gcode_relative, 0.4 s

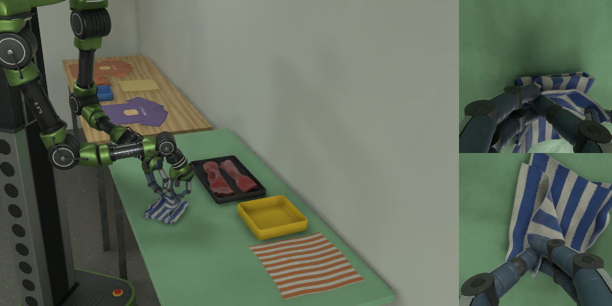R 511 23 65, -18 7 -98, -95 -27 15, 0, tips 0 -5 146, 12 3 148, -12 7 147. L 426 69 51, 42 -16 -90, 89 -12 44, 0, tips 0 5 146, 12 -5 148, -12 0 146. Base. Camera 1128 -1476 1014, -24 87 -43, 96 28 3

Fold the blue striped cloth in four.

T1 G91 G1 X-31.6 Y-25.0 Z9.0 A4.6 B-10.6 C-3.0 S0.0
T2 G91 G1 X0.4 Y0.8 Z-2.1 A-0.6 B-0.2 C-0.5 S0.0
